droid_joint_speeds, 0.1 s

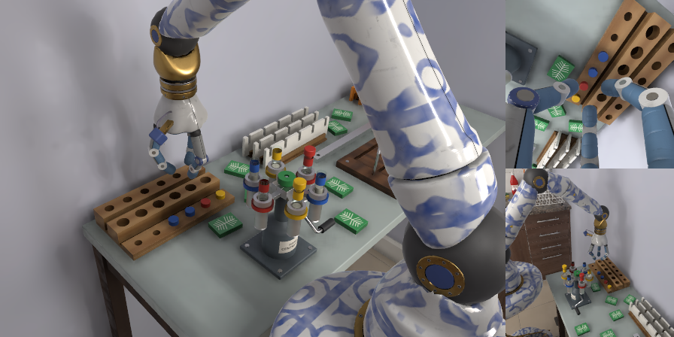R joints -4 31 -7 97 4 53 -3, 541 -6 163, -1 -1 -100, 100 -1 -1, 29, tips 0 -23 147, 19 12 146, -19 11 146. Torso joints 535. Base. Camera -12 408 653, 55 -60 -58, -71 -70 5

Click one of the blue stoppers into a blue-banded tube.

[-0.04, 0.45, 0.05, -0.07, 0.04, -0.38, 0.06, 0.79, 0.000, 0.000, 0.000, 0.000, 0.000, 0.000, 0.000, 0.000, 0.000, 0.001, 0.000, 0.000, 0.00]
